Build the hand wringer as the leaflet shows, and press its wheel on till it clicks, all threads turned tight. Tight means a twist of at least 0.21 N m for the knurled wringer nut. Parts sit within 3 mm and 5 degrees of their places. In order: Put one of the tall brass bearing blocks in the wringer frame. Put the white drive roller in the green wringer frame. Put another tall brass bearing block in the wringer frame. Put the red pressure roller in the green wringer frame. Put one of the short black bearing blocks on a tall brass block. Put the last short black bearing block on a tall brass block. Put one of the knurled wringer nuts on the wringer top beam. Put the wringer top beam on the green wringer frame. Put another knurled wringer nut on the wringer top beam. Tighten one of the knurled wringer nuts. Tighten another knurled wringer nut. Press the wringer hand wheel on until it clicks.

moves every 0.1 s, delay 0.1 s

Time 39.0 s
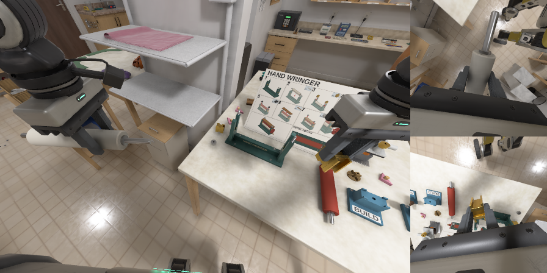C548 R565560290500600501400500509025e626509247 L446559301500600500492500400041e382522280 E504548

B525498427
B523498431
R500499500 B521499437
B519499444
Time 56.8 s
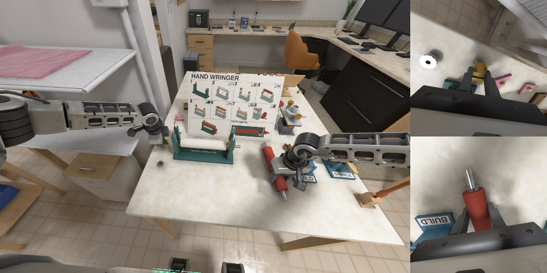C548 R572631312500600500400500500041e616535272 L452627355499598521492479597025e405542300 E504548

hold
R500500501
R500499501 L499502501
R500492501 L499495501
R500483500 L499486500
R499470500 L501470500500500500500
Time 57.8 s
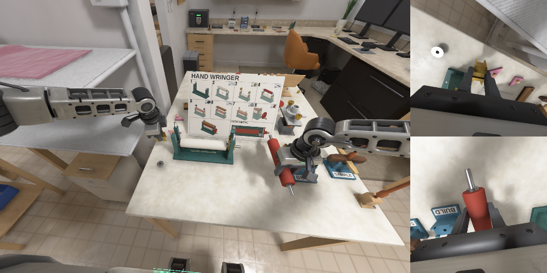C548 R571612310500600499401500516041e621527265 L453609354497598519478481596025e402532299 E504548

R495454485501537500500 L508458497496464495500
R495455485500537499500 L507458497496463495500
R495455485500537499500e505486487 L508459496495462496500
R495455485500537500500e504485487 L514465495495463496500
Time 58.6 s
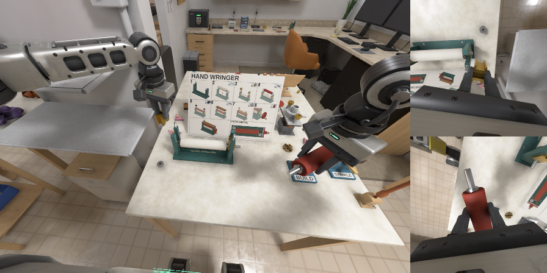C548 R567573296500600500471500596041e625516253 L465582350498600502404498527025e411523304 E504548

R496465488500528499500 L514500496499487499500
R497475492500520500500 L507499498499494499500
R498485496500512500500
R499493498500506500500
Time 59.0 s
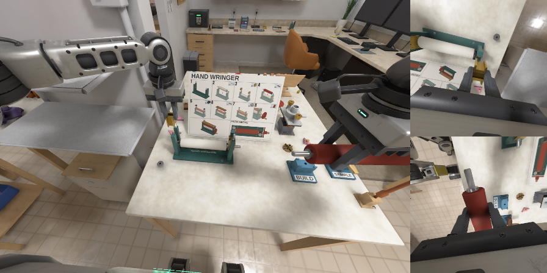C548 R566561292500600500507500600041e625513251 L471582348500600500400500510025e413523305 E504548

R500497499
hold
hold
R500499500499500498500
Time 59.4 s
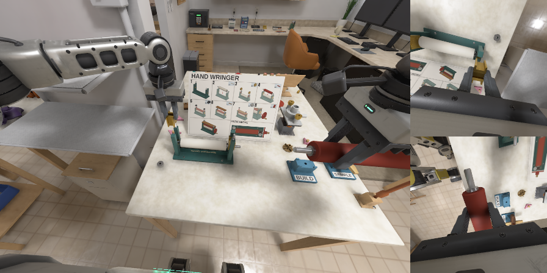C548 R566560292499600500511500599041e625513251 L471582348500600500401500510025e413523305 E504548

hold
R500499500500500499500
hold
L500501500
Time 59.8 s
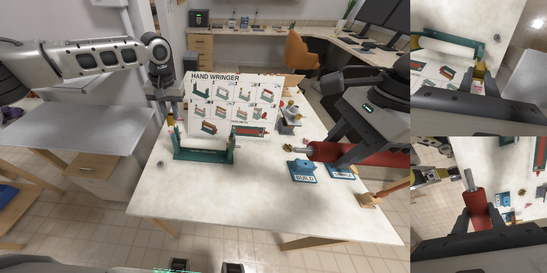C548 R566560292500600500511500599041e625513251 L471582348500600500401500510025e413523305 E504548

L500507499
L500515499
L500520499
L500520499
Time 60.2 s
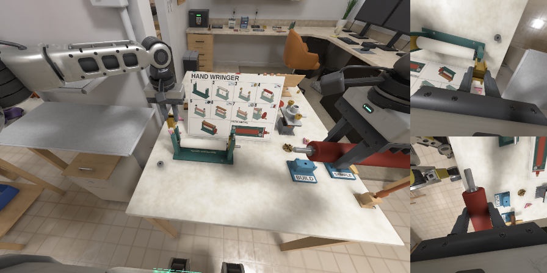C548 R566560292500600500511500599041e625513251 L471586348500600500401500510025e413526305 E504548

L500515500
L500509500
L500505500
L500504499
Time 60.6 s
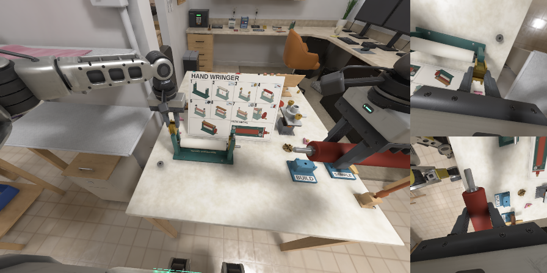C548 R566560292500600500511500599041e625513251 L471592348500600500401500510025e413529305 E504548

hold
hold
hold
L500504499
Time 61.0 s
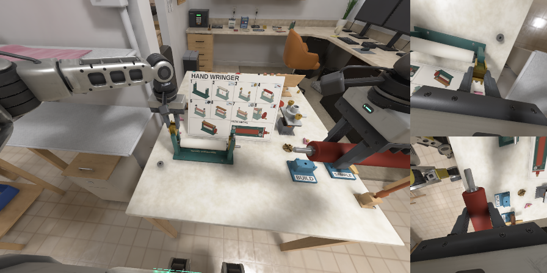C548 R566560292500600500511500599041e625513251 L471593348500600501401500510025e413529305 E504548

L500510499
L500516499
L500519499e501506500
L499522499e503508501
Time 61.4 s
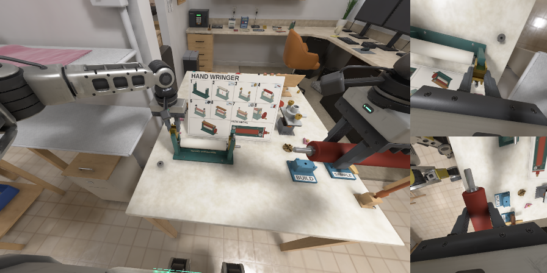C548 R566560292500600500511500599041e625513251 L471600348500600501401500510025e414531306 E504548

L499521499e503509501
L500517499e503508501
L500513499e503507501
L500508499e501503500
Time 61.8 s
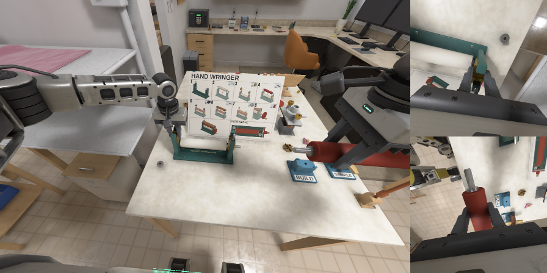C548 R566560292500600500511500599041e625513251 L471607348500600500401500510025e415535306 E504548

L500505499
L500503499
hold
hold
L499501499500500500510
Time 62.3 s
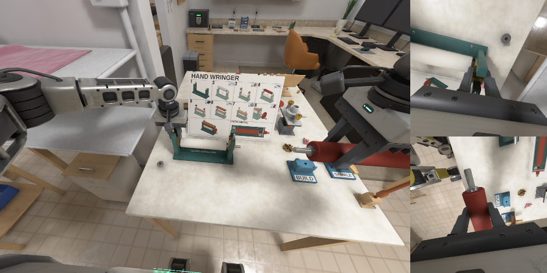C548 R566560292500600500511500599041e625513251 L471609348500600500401500510025e415535306 E504548

L499501499500500500509
hold
hold
L500498501
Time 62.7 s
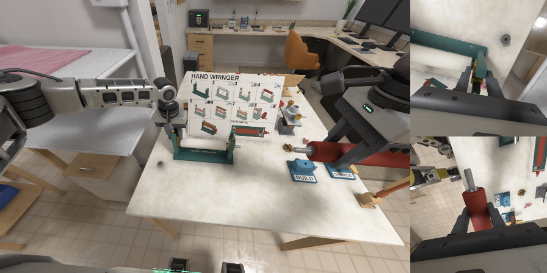C548 R566560292500600500511500599041e625513251 L471609348500600500401500510034e415536306 E504548

L500492501
R498499501 L501483500
R491502506 L500471500
R480505513 L499460499
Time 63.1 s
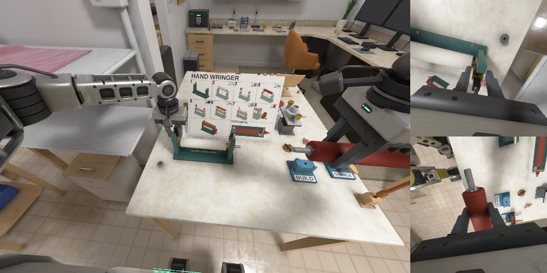C548 R564560293500600500511500599041e624512253 L471602348500600500401500510034e414533306 E504548

R465509522 L497456495
R453513529e467483552 L493457488e488478493
R448515533e458486554 L486462472e475479487
R447515534e454492551 L478467457e465483477
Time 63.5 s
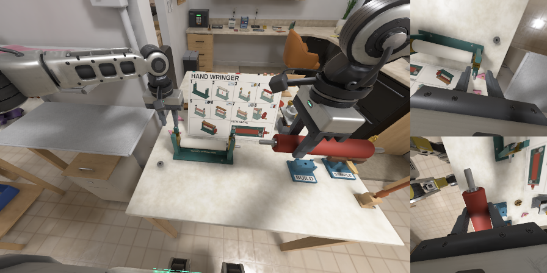C548 R546566304500600499511501599041e611506274 L468584342500600501401500510034e407524302 E504548

R446514534e450497547 L474469450
R446514534e449501541 L473470448
R446515534e446505536 L473471448
R446515534e444509531 L474472449
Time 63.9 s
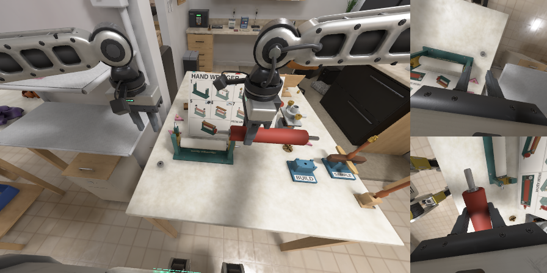C548 R523573319500600499511501599041e589507292 L456571320500600501401500510034e391519288 E504548

R447514535e443511525 L476474453
R447514535e441514520 L479478459
R447515535e438517515 L485485471
R447515534e435519509 L491491483
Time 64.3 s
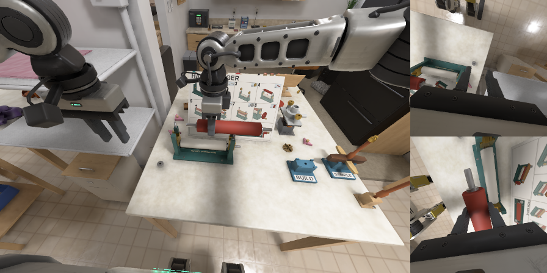C548 R500580334500600499511501599041e563514302 L447561303500600501401500510034e381517275 E504548

R452513531 L496496492
R460510527
R472507519
R483503512
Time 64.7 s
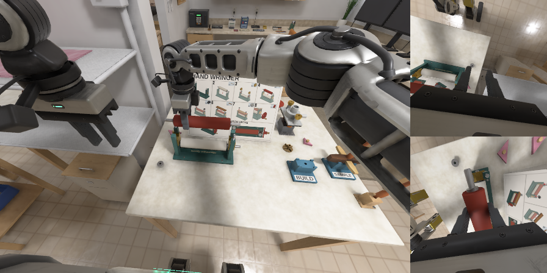C548 R482586345500600499510501599041e539522302 L446560301500600500401500510034e380517274 E504548

R494500506
R499499502
hold
hold
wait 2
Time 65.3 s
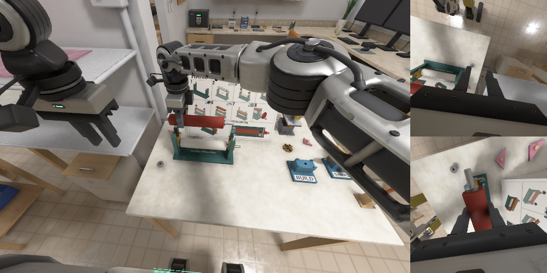C548 R480586347500600500511500599041e535523301 L446560301500600500401500510034e380517274 E504548

hold
R501498499
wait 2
R501499500
hold
R502499500
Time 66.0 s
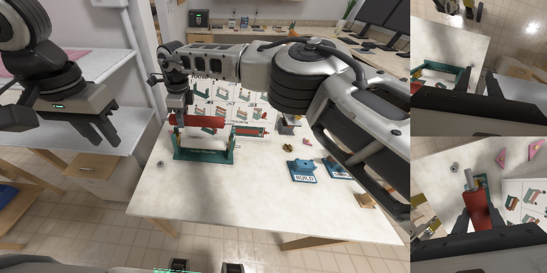C548 R481586347500600500511500599041e536523301 L446560301500600500401500510034e380517274 E504548

R509499499
R516503499
R515516499
R508531499500500499500
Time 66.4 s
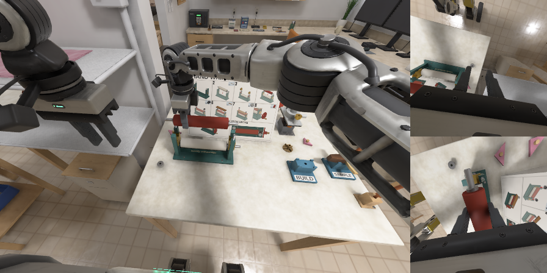C548 R486589347500600500511500599041e541524302 L446560301500600500401500510034e380517274 E504548

R503537499
R501535500
R500526500
R500517500
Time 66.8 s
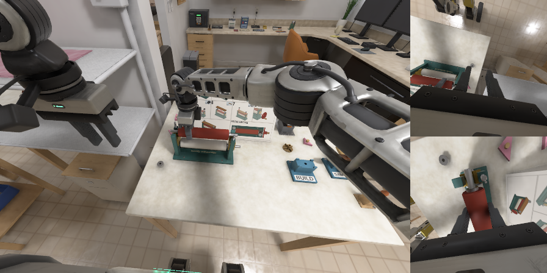C548 R486604346500600500511500599041e541532302 L446560301500600500401500510034e380517274 E504548

R500510500
R500505499
R500501499
R500500500
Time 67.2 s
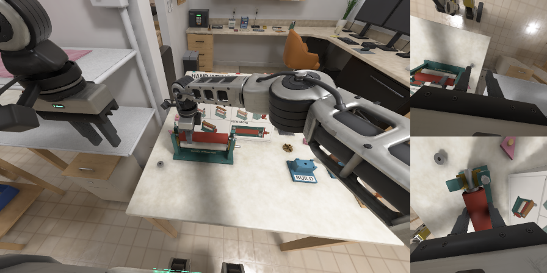C548 R486607346500600500511500599041e540534302 L446560301500600500401500510034e380517274 E504548

hold
hold
R500500500500500500516
hold
hold
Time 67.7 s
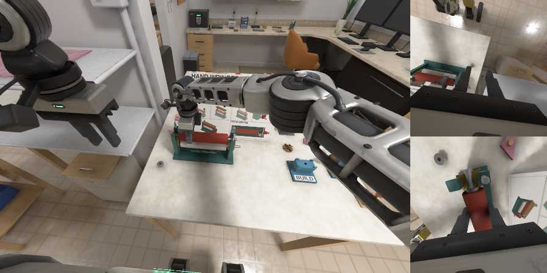C548 R486607347500600500511500599057e540534302 L446560301500600500401500510034e380517274 E504548

hold
R500499499
R500492499
R501483500
R504471498
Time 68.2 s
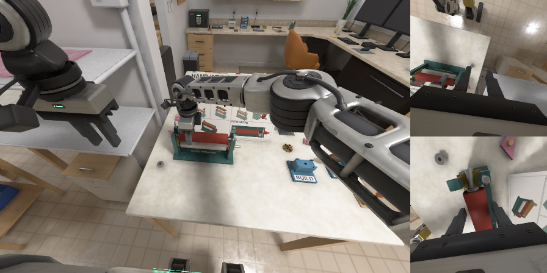C548 R486605346500600500511500599057e541532302 L446560301500600500401500510034e380517274 E504548

R510463494
R524465485
R537473475
R546478469
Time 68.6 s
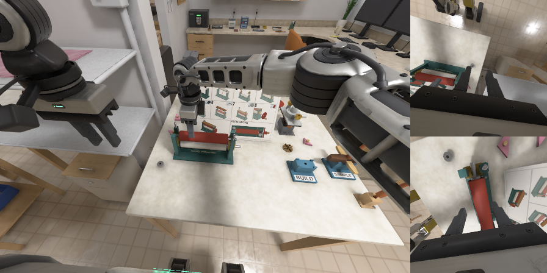C548 R494591342500600500511499599057e557520303 L446560301500600500401500510034e380517274 E504548

R550478466e559474490
R551478465e557475484
R552479464
R553479464
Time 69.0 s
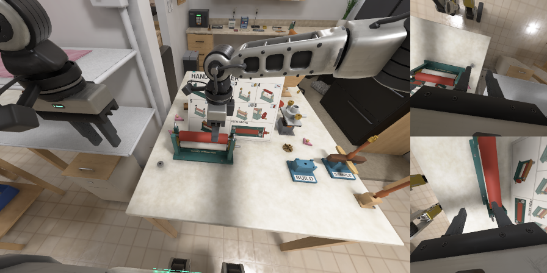C548 R515581327500600501511499599057e582510297 L446560301500600500401500510034e380517274 E504548

R553478464
R552478464
R552479465
R553479465
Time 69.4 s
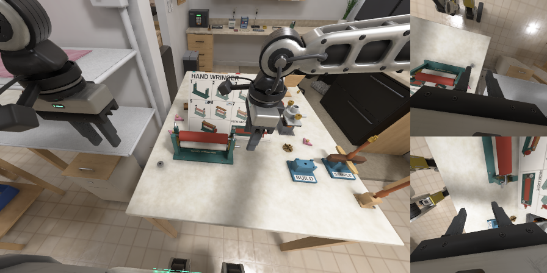C548 R537572312500600501511499599057e605507280 L446560301500600500401500510034e380517274 E504548

R553479464e544501446
R548480467
R542482471
R532487479
